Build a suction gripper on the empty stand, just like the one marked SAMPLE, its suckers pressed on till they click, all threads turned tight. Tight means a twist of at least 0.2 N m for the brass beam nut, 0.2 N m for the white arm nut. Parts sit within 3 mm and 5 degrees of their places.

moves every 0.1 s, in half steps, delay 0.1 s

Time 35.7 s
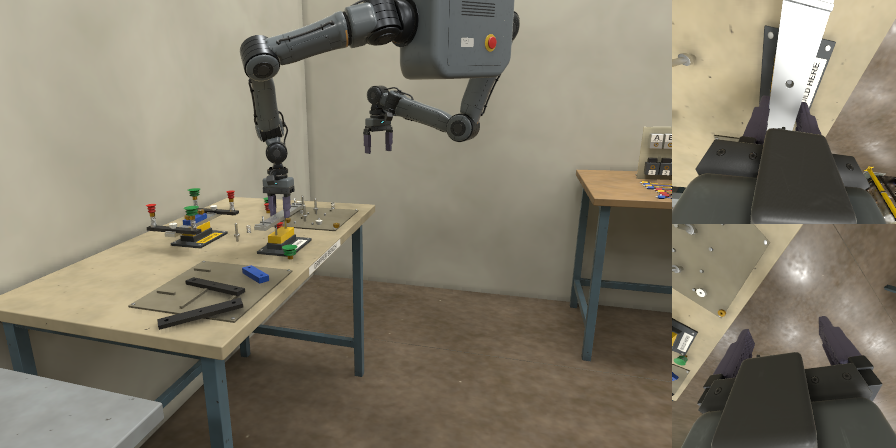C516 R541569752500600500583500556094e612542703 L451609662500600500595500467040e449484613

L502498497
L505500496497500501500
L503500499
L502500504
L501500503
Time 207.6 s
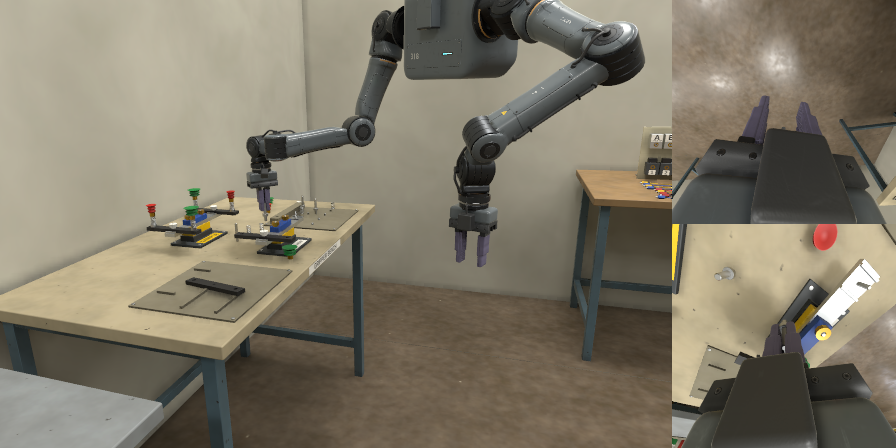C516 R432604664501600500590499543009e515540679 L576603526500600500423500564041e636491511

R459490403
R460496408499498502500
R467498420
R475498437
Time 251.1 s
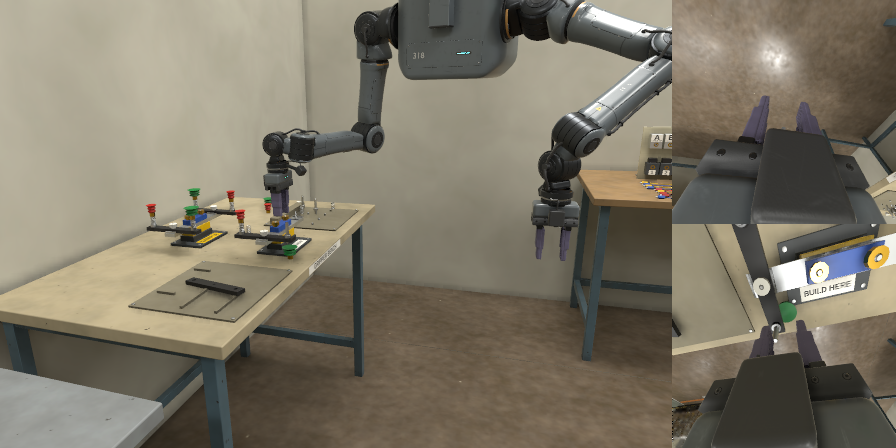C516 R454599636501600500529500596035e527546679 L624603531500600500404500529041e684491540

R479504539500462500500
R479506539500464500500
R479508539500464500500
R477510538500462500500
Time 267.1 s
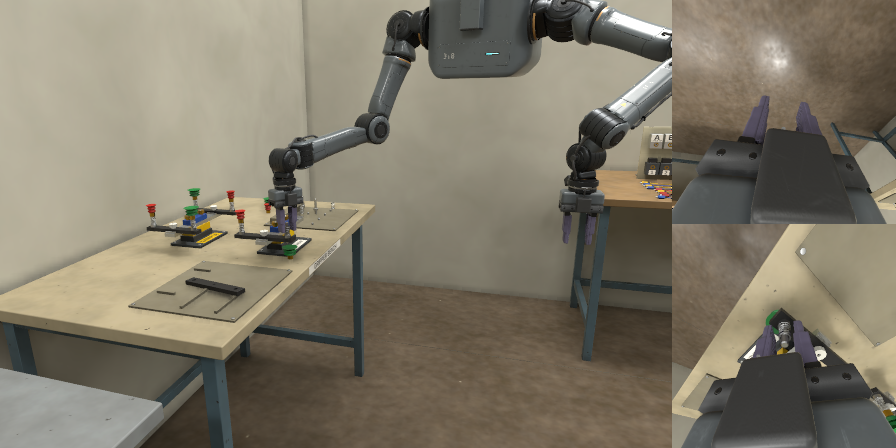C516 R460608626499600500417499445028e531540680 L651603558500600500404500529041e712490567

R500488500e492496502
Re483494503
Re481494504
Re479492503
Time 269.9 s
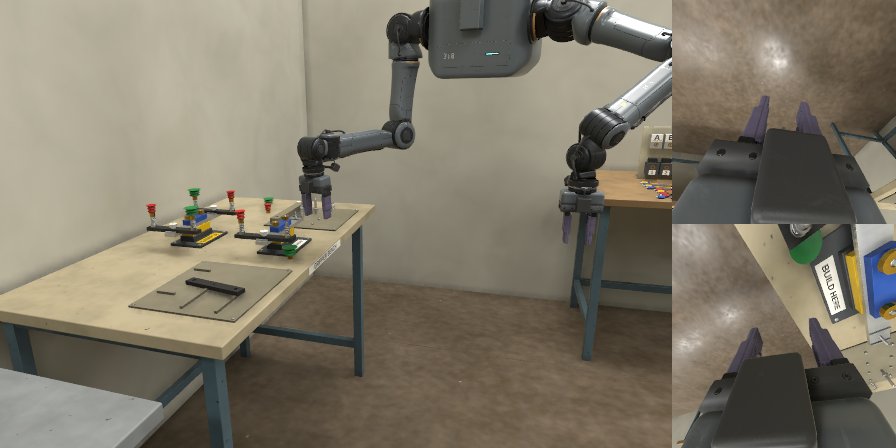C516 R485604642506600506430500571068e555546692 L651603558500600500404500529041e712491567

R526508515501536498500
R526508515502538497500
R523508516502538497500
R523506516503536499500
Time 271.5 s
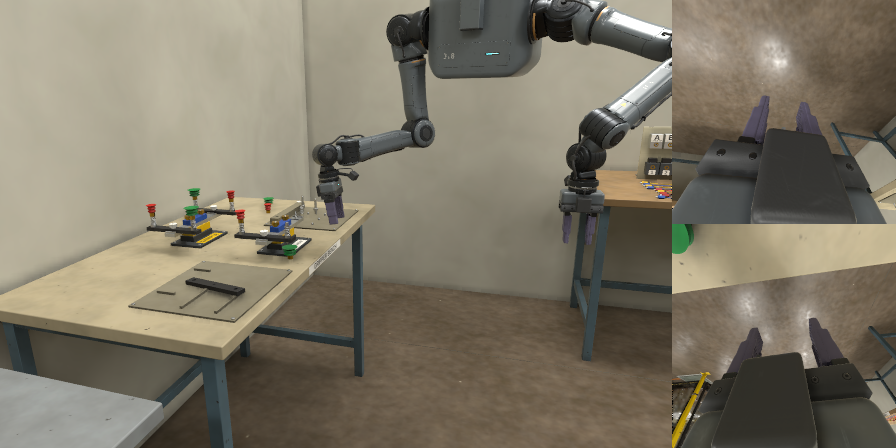C516 R498611650515599494533500594068e570546692 L651603558500600500404500529041e712490567

R473508487500538500500
R473508487500536500500
R473508489498538499500
R473508487498538499500
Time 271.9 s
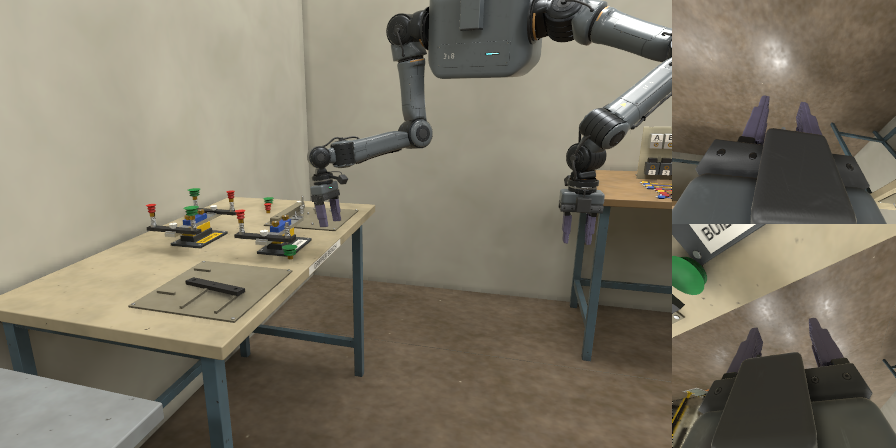C516 R492612647514598489559500581068e566546687 L651603558500600500404500529041e712490567

R474508485498538499500
R473508487498536499500
R475508488498536499500
R475508488498538499500
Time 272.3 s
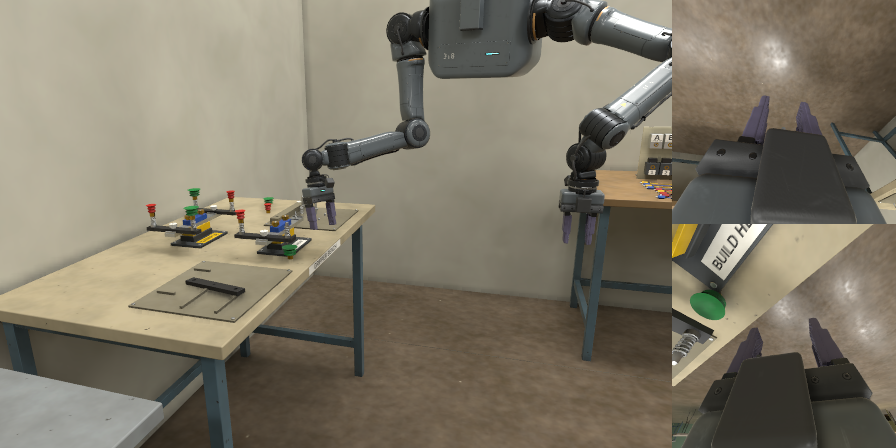C516 R486614645511598484579501561068e563545680 L651603558500600500404500529041e712490567

R473508487498538499500
R472508488498538499500
R472506488498538499500e488494478
R473508487498536499500
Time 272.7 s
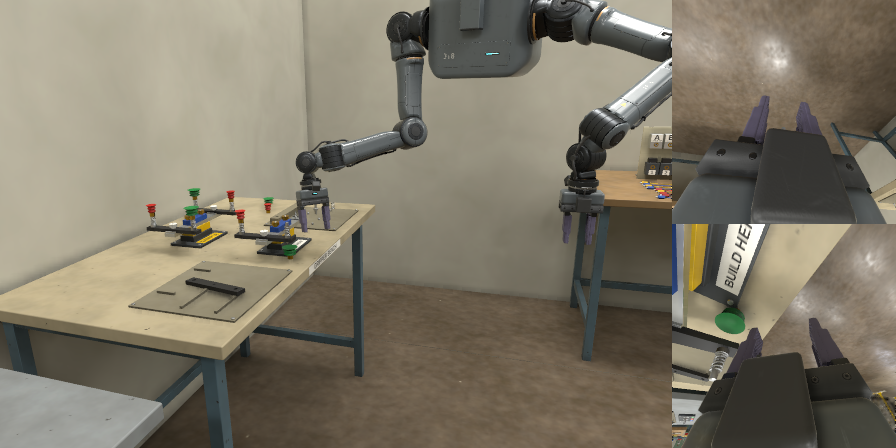C516 R480616642507598480594500535068e560543674 L651603558500600500404500529041e712490567

R472508488498536499500
R473506487497538501500
R473508489497538501500
R473510489499536502500e489494483
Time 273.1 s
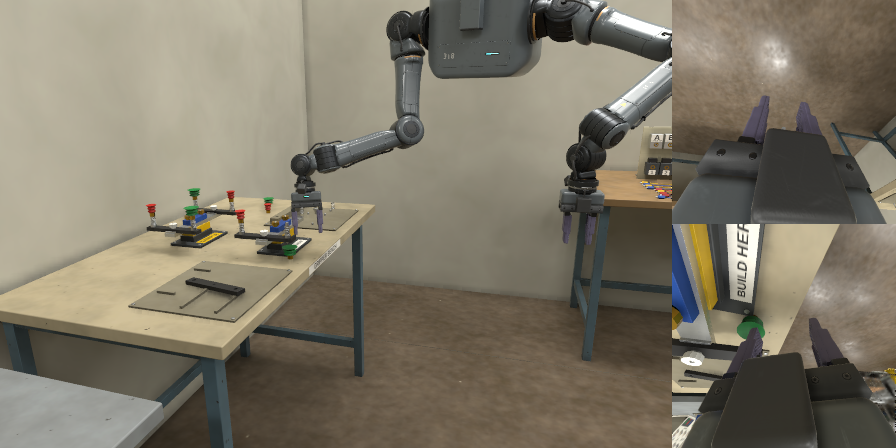C516 R474618639502597477600500507068e556541668 L651603558500600500404500529041e712490567

R470508487499536502500e487494487
R471506490497538501500
R472506488497538501500
R475508488499534502500
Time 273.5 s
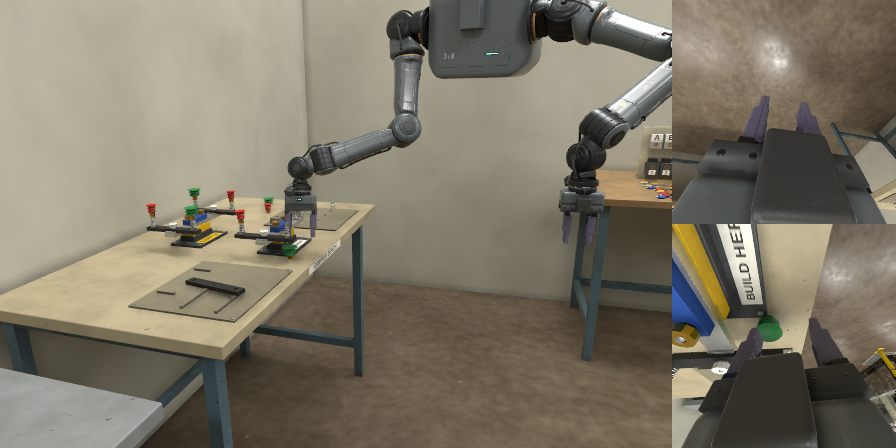C516 R467620637494597475598500478068e553539663 L651603558500600500404500529041e712490567

R478506493500528500500
R483504493500522500500
R486502496499516502500
R494502498499510502500
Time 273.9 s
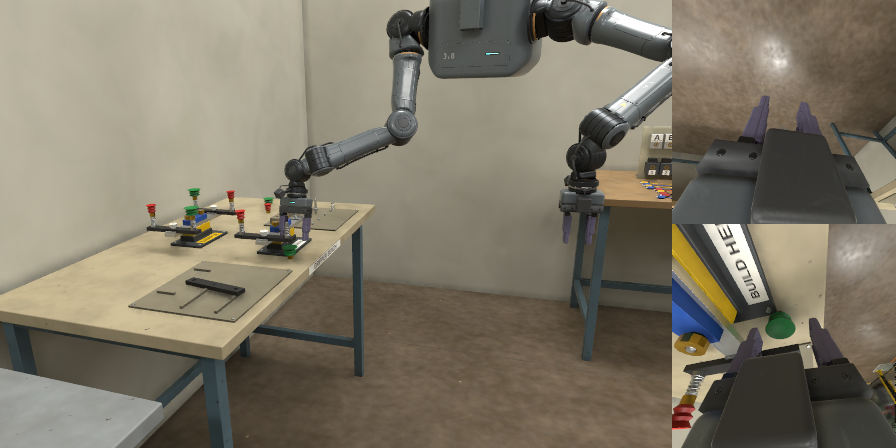C516 R462621635489597476591500458068e551537660 L651603558500600500404500529041e712490567

R497502501500506500500
hold
R498500499
hold
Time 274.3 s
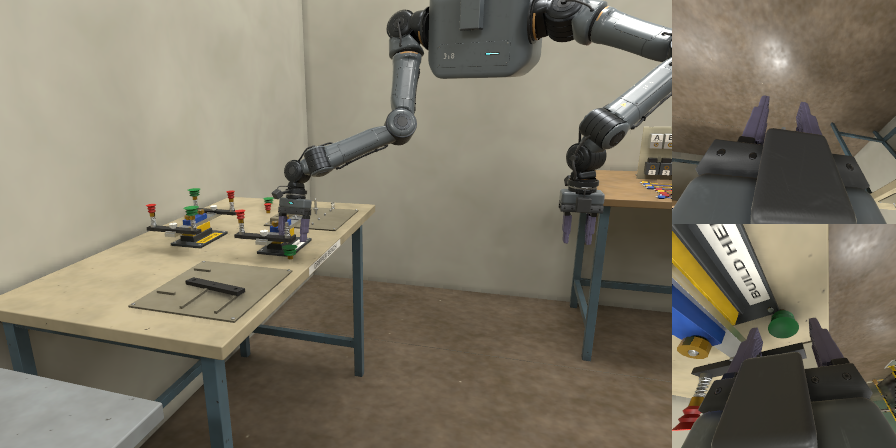C516 R462621635488597477589500455068e550537659 L651603558500600500404500529041e712490567

hold
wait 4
R498512499500500500493
R496526499
R495532497
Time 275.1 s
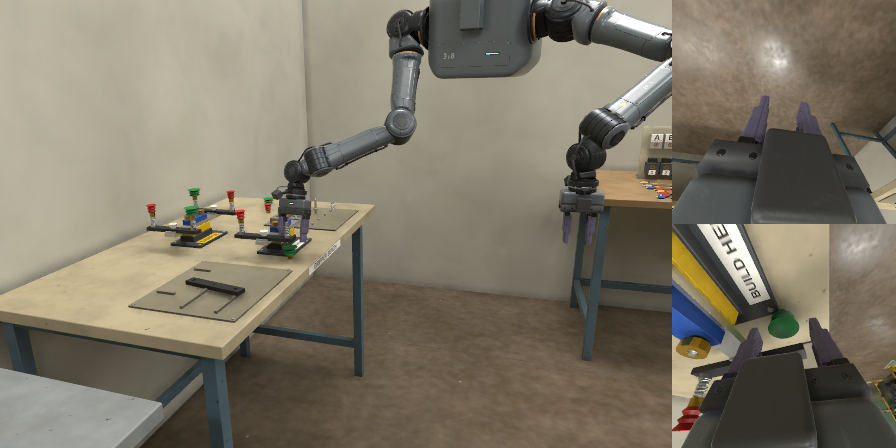C516 R462623635488597477590500455068e549536659 L651603558500600500404500529041e712490567

R496530492
R498524492
R498516496
hold
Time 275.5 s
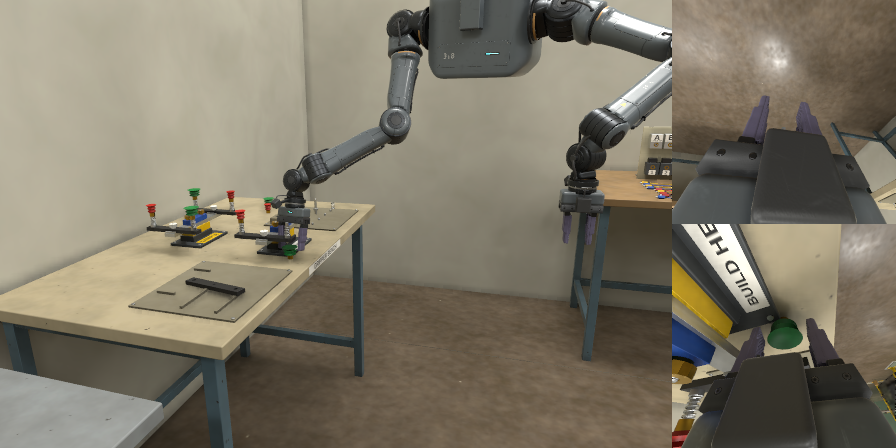C516 R461629634489597476590500456061e545536659 L651603558500600500404500529041e712490567

hold
R500500500500500500475
hold
hold
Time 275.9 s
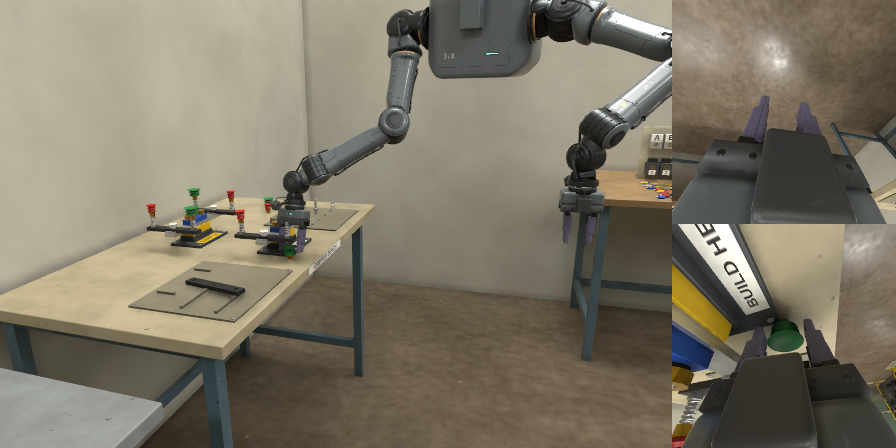C516 R461630634488597477590500455048e545536659 L651603558500600500404500529041e712490567

hold
hold
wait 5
Re503508514
Re506518531
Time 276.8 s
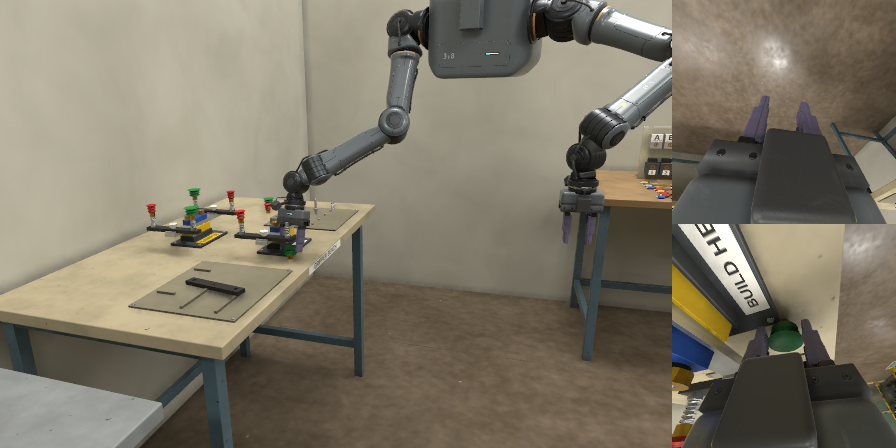C516 R461630633488597477589500455048e546536660 L651603558500600500404500529041e712490567

Re507522541
Re503520545
Re500518546
Re496516545
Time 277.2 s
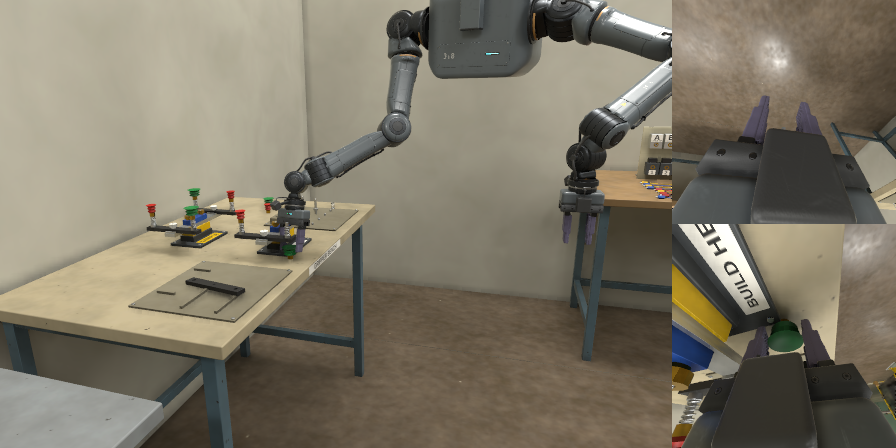C516 R461630633488597477590500455048e547541669 L651603558500600500404500529041e712490567

R499502502e493514543
Re488510543
R502500501e490508539
R512496503e504508527
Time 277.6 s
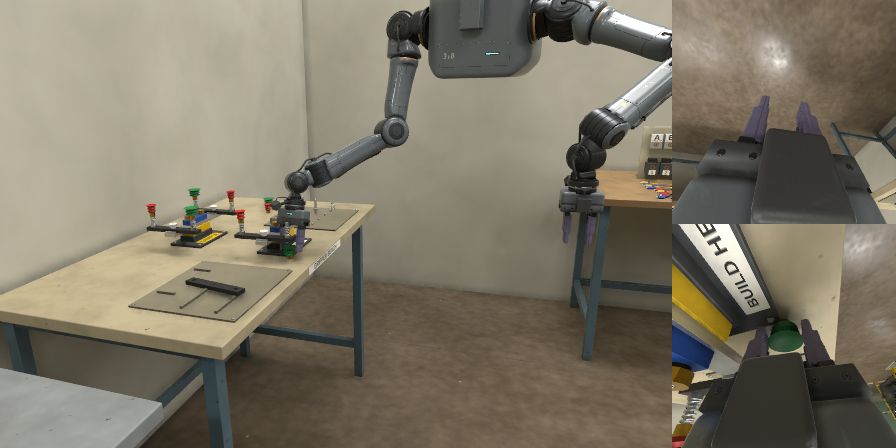C516 R461630634488597477590500455048e545543679 L651603558500600500404500529041e712490567

R522490503
R531492501
R535498502
R539500502
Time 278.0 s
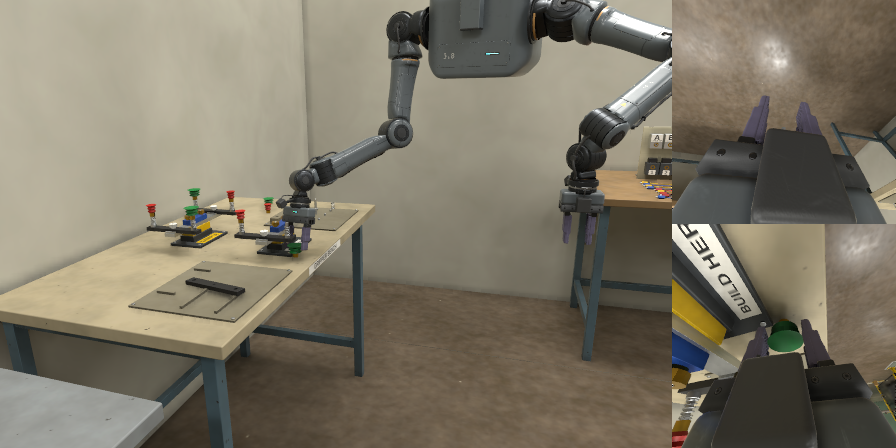C516 R467628634488596476590500455048e552545681 L651603558500600500404500529041e712490567

R537498503
R532486502
R527470506
R537450517
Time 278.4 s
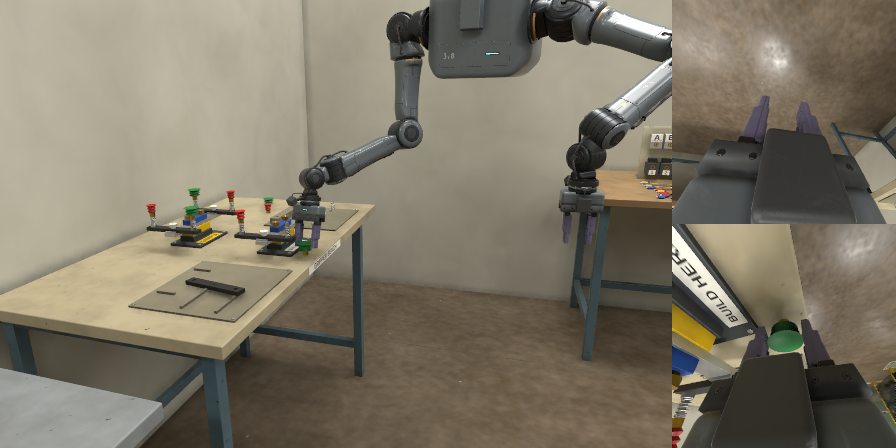C516 R474625635488596476590500455048e560545683 L651603558500600500404500529041e712490567

R545432526e559502530
R538420523e549500531
R514414512e524500514
R474420485
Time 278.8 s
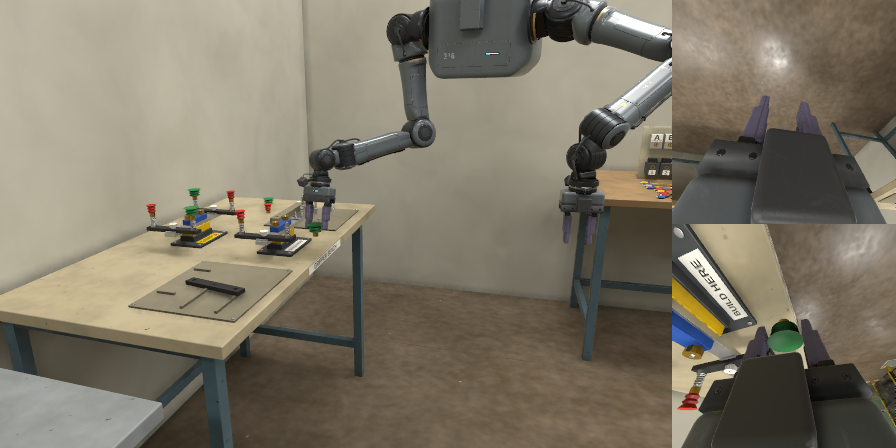C516 R482608639488596476590500455048e571545688 L652603558500600500404500529041e712491567

R443434467
R425442457
R426452460
R438462466
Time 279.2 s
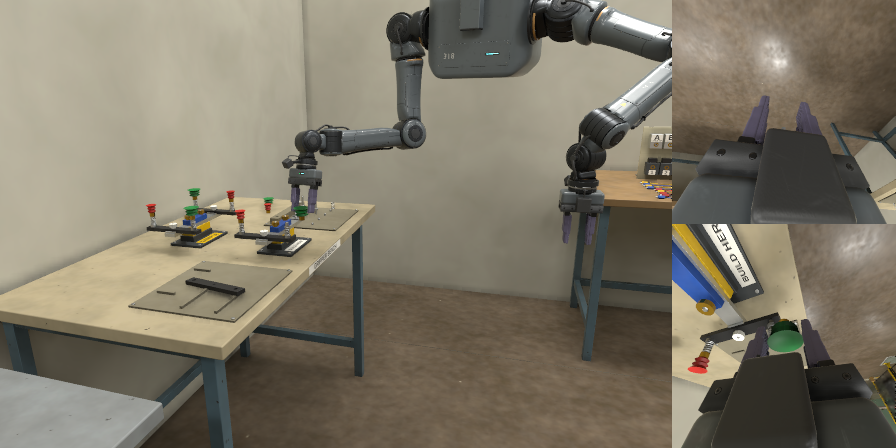C516 R468595631489597476590500456048e557545681 L651603558500600500404500529041e712490567

R453476473
R474498485
R489514495
hold
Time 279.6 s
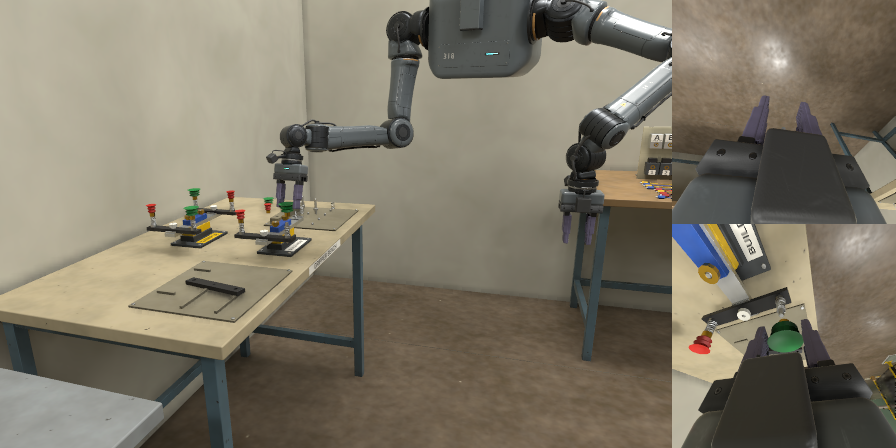C516 R461594628489597476590500456048e549544678 L651603558500600500404500529041e712490567

hold
R498500499
hold
R500500500
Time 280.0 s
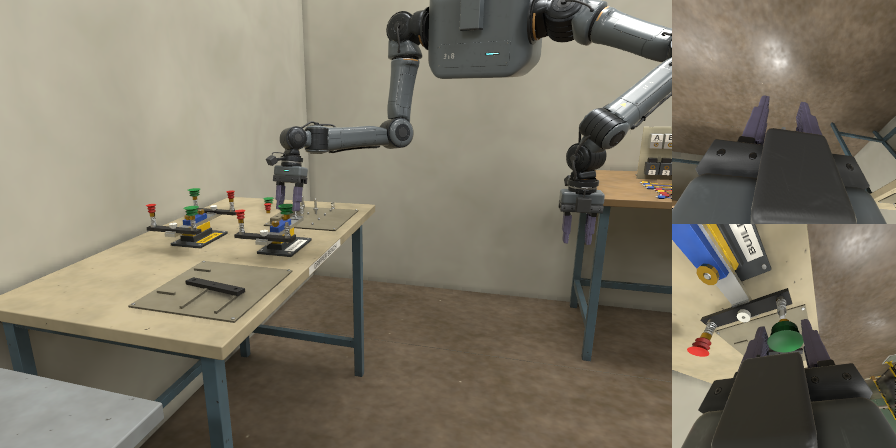C516 R461594628488596476590500456048e549544678 L651603558500600500404500529041e712491567

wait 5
R498504499
R497510501
R497512501499500502500
R497510501
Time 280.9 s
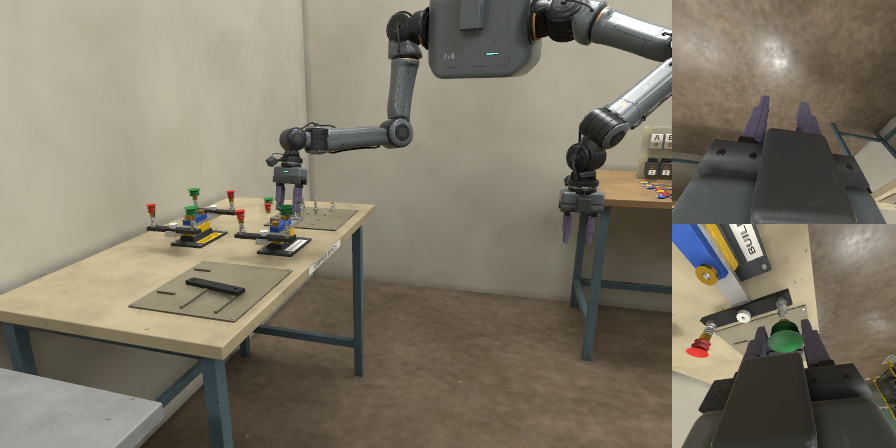C516 R460596628488596476590500456048e549544678 L651603558500600500404500529041e712491567

R499510502
R497510501
R500510500
R500510500
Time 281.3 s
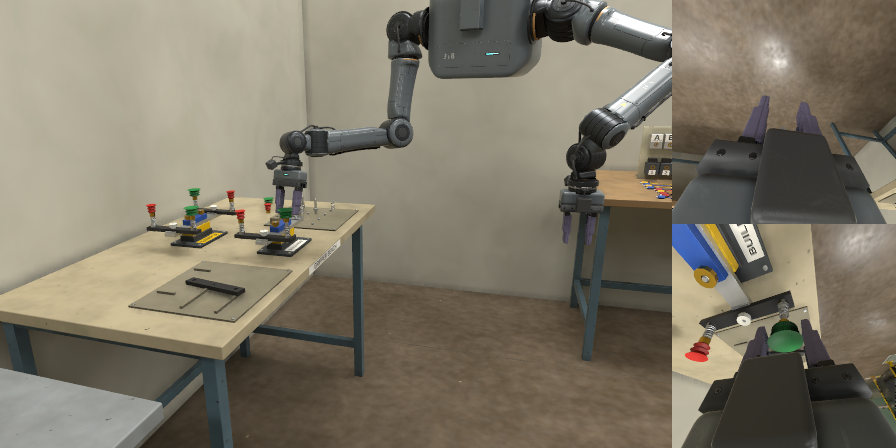C516 R460598628488596476590500456048e549544678 L651603558500600500404500529041e712491567

R500512500
R500510500
R500508500
R500506500
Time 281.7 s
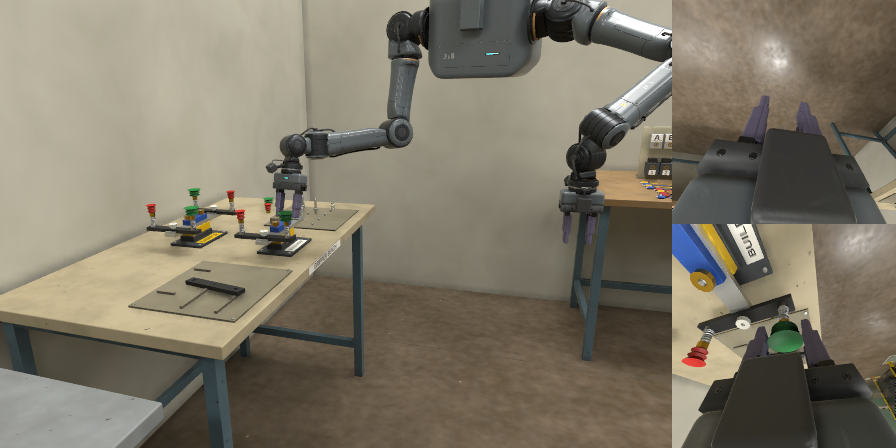C516 R460600628488596476590500456048e549544678 L651603558500600500404500529041e712490567

R500500500
hold
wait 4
R500506500
R500512500
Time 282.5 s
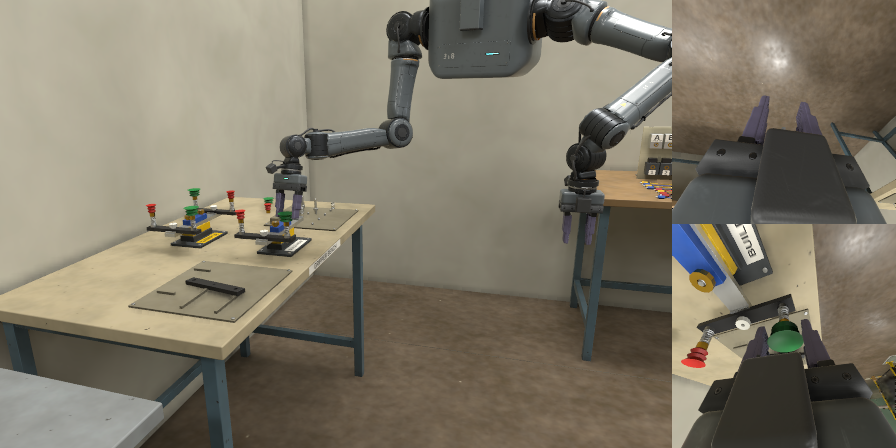C516 R460600628488596476590500456048e549544678 L651603558500600500404500529041e712490567

R500514500
R502518501502500501500
R503520502
R504522505
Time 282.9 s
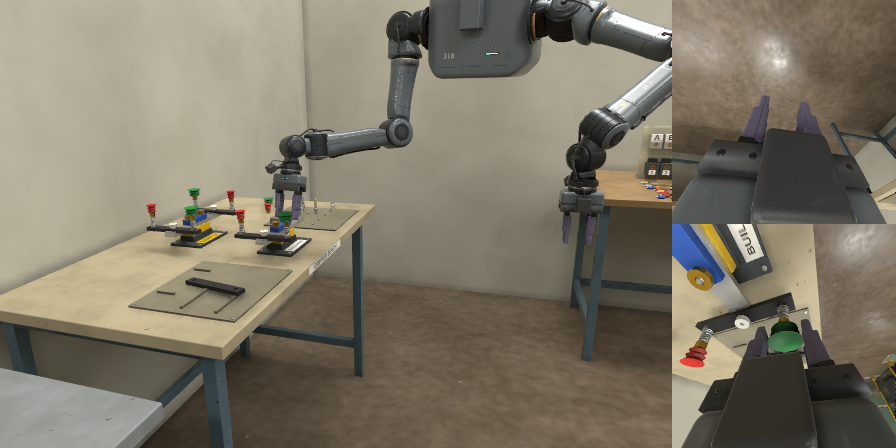C516 R459601627487596475590500456048e549544678 L651603558500600500404500529041e712491567

hold
R502520504
hold
hold
R504516505
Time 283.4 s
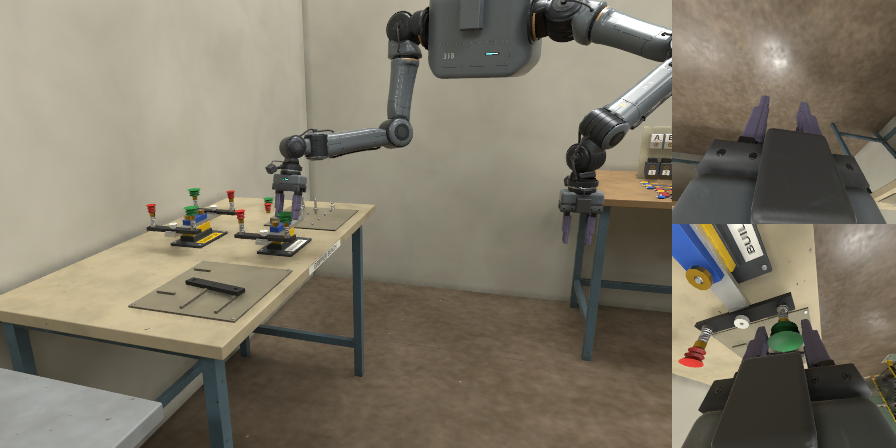C516 R459601627488596475590500456048e549544678 L651603558500600500404500529041e712491567

R504510505
R504506505
R502504504
hold
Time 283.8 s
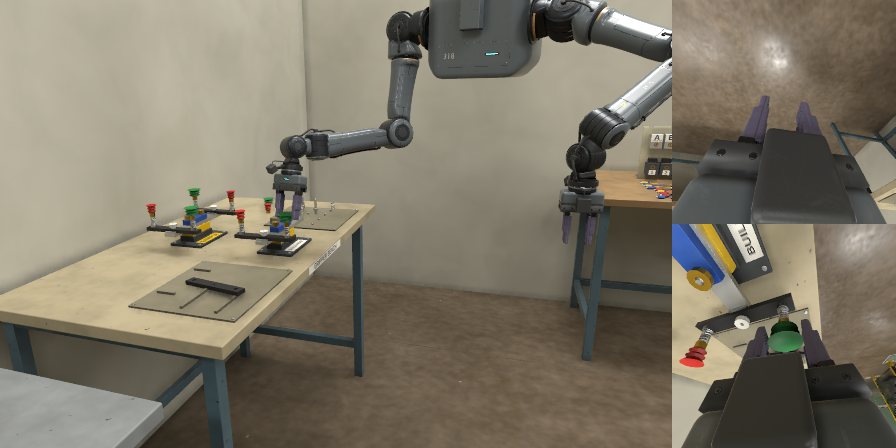C516 R460601627487596475590501456048e549544678 L651603558500600500404500529041e712491567

R501502503
hold
hold
R501504503500500500513
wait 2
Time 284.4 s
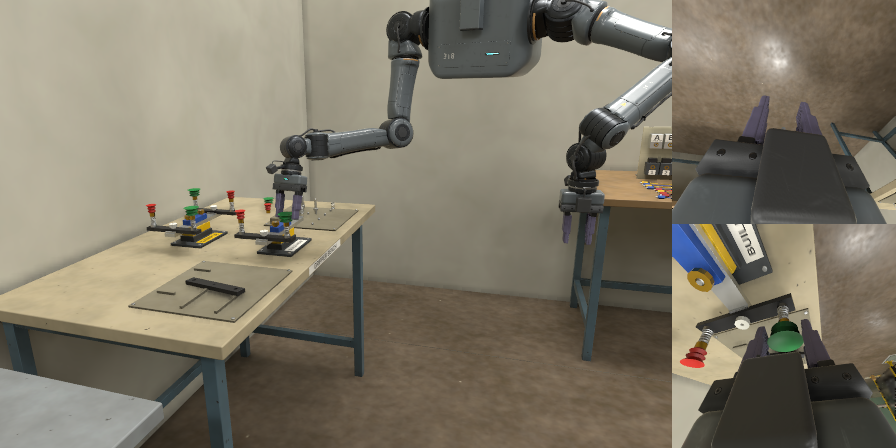C516 R460601627487596475590500456048e550544678 L651603558500600500404500529041e712490567

R502502501503500499500
hold
hold
R498488499
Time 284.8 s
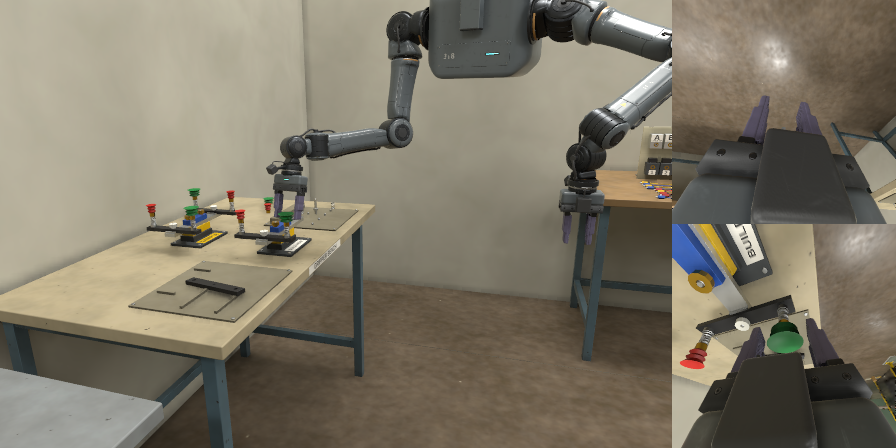C516 R460601628488596476590501456061e549544679 L651603558500600500404500529041e712491567

R498470499
R498452499
R500444500
R500450500
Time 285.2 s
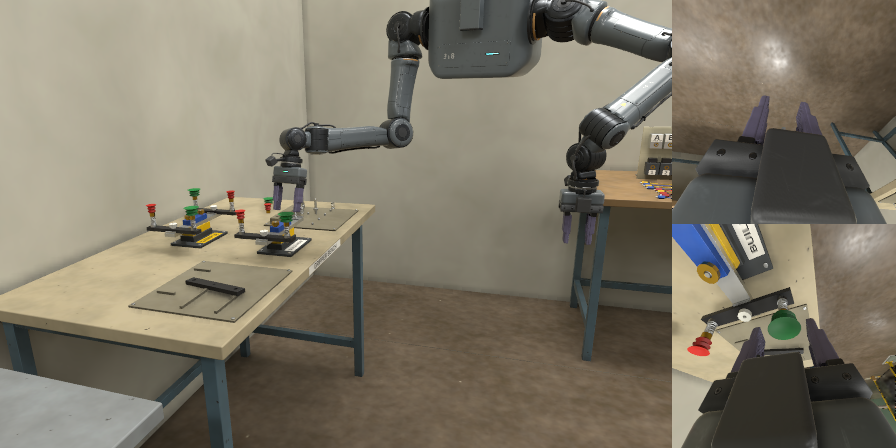C516 R460592628487596476590501456061e549544678 L651603558500600500404500529041e712490567

R500464500
R500480500
hold
hold
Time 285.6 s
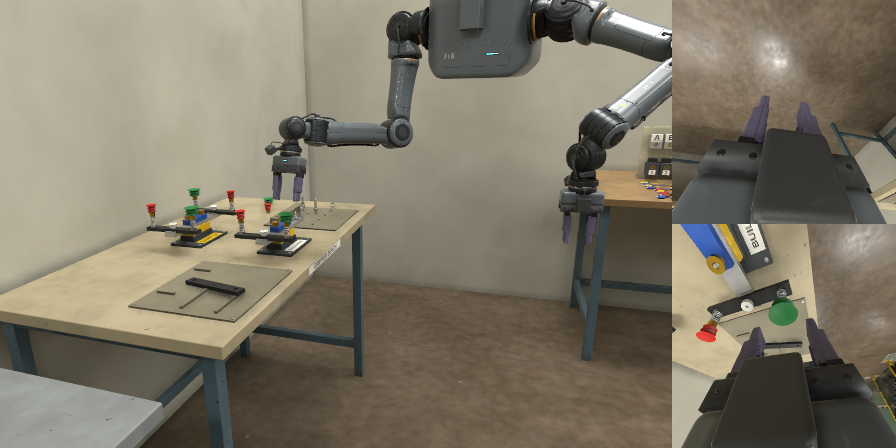C516 R460587628488596476590501456061e549544678 L651603558500600500404500529041e712490567

R500500500
hold
B502499503
B506497513
B513494528
B520491542
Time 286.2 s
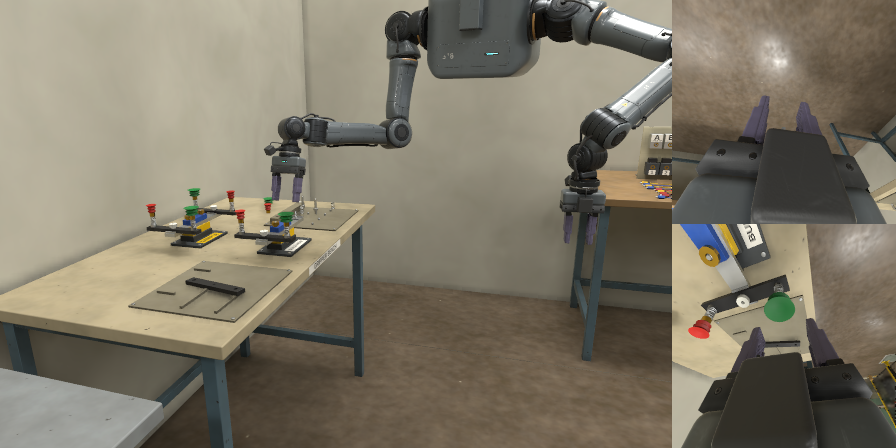C516 R459587617489596476592501461061e546544673 L655603558500600500403500523041e714491569

B526488554
B530486562
B533485568
B534485571
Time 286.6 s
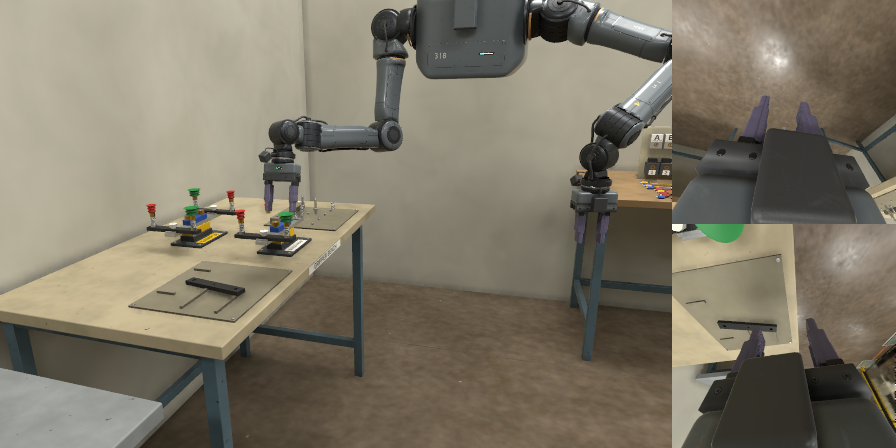C516 R460586584493596474597501477061e535544652 L662603559500600500400500507041e719490581

B534485571
B532486567
B529488560
B524490550
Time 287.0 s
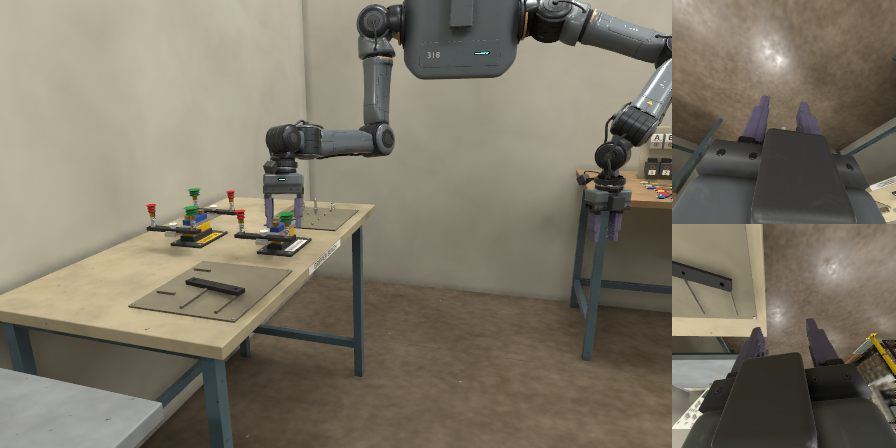C516 R468586545499596473600501497061e528544627 L671603562500600500401500486041e723490595

B518491539
B512494525
B505498511
hold
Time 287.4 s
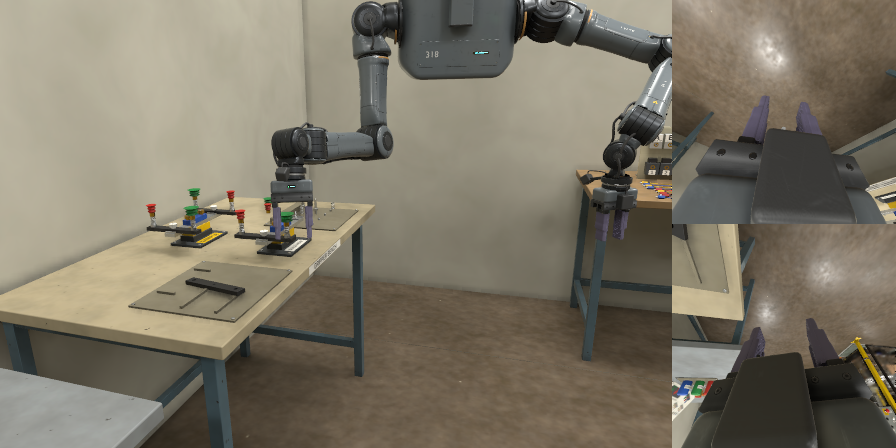C516 R474586529501596473600501506061e527544617 L675603563500600500402500478041e724491601

hold
hold
hold
hold
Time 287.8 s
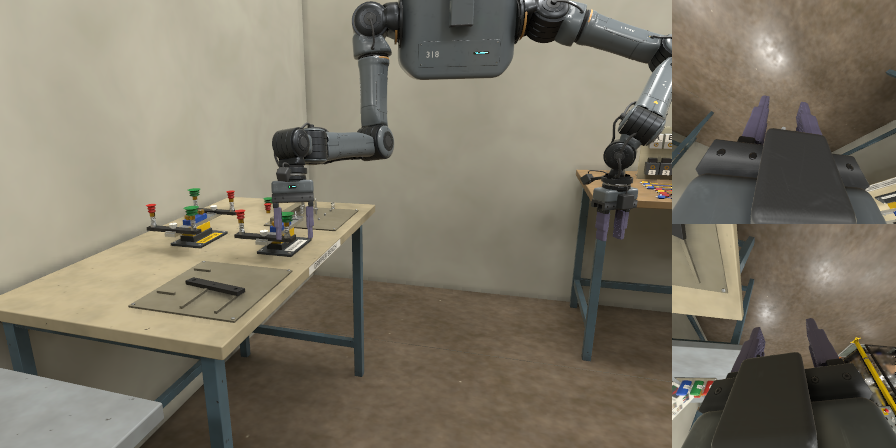C516 R474586530501596473600501506061e527544617 L675603564500600500402500478041e724490601

R487508508502494501487
R473518518502488501500
R453532531504480501500
R438544543507472500500
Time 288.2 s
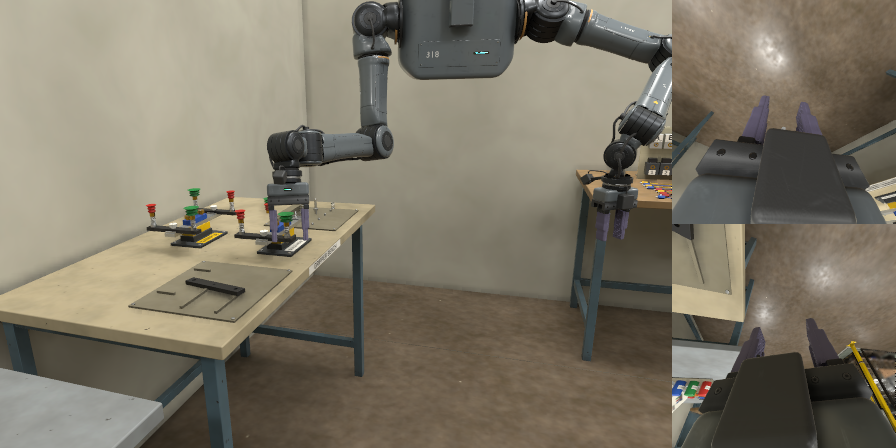C516 R469591534503597475599501515048e526543616 L675603564500600500402500478041e724491601

R426546546508468503500
R423548550508466503500
R422550551508464503500
R422550551508466503500
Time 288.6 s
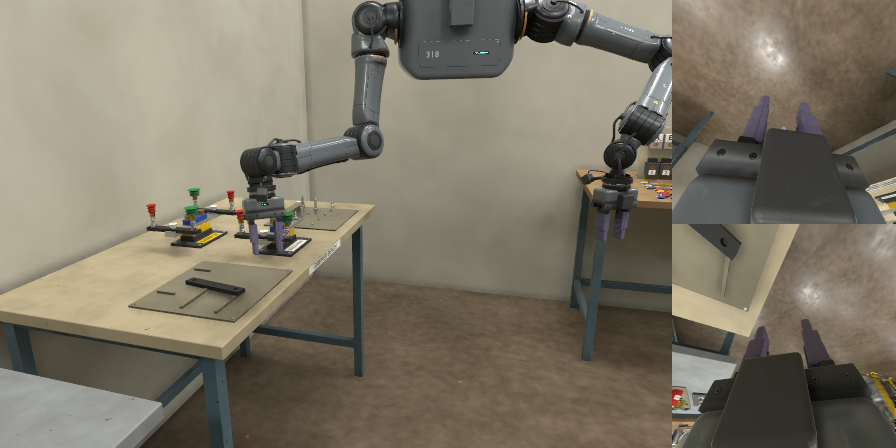C516 R452601545507598483592501540048e516542614 L675603564500600500402500478041e724490601

R424550553507466504500
R423550550507466504500
R423550550506466506500
R422548549506466506500e415474515
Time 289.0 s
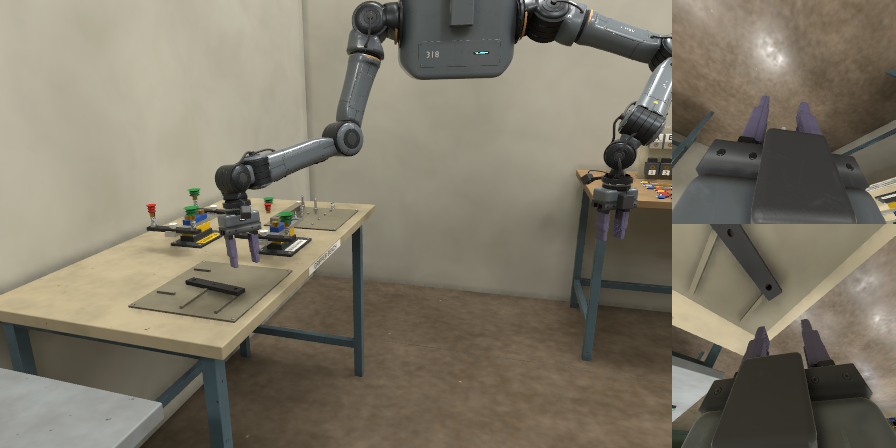C516 R435613556507599490578501563048e500539616 L675603564500600500402500478041e724490601

R423548550506468506500e412466513
R427544545506470506500e416460506
R441538538504474505500
R453530531502478504500
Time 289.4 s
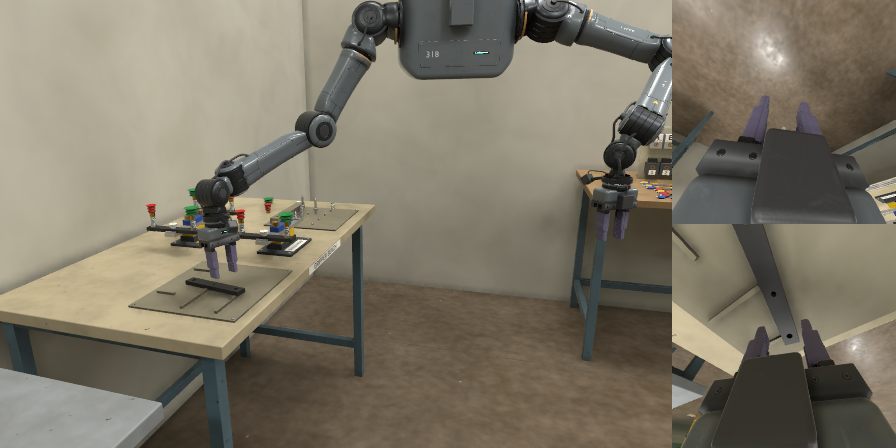C516 R420623566505600495561501579048e482530617 L675603564500600500402500478041e724491601

R466522523503484502500
R477514513503492502500
R488506507501496503500
hold
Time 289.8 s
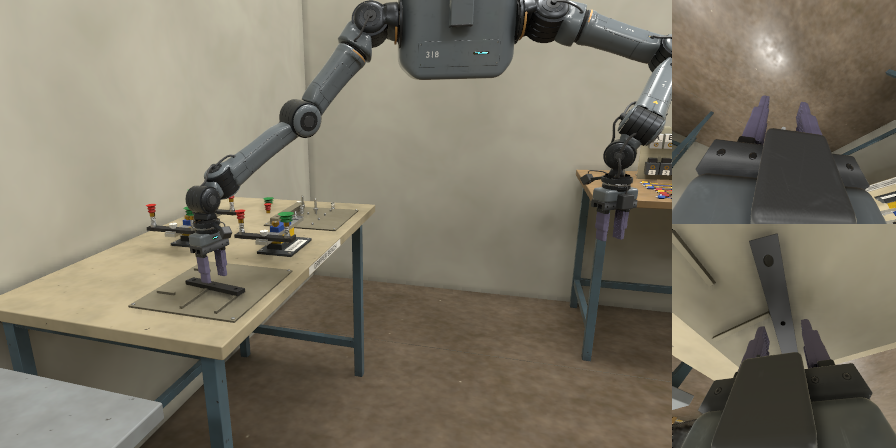C516 R414626570504600497555500584048e475524615 L675603563500600500402500478041e724491601

hold
hold
hold
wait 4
Re507504497
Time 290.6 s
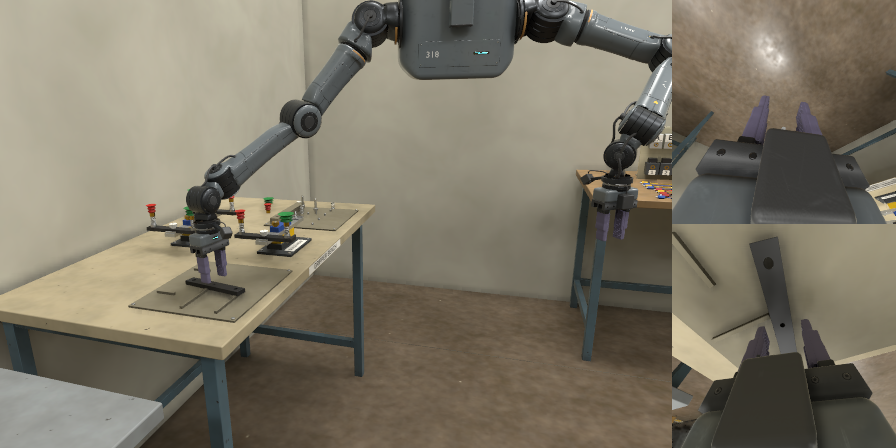C516 R415626570503600497555500584048e475525615 L675603564500600500402500478041e724491601

Re518512495
R501500498e524516490
Re524512485
Re521508480
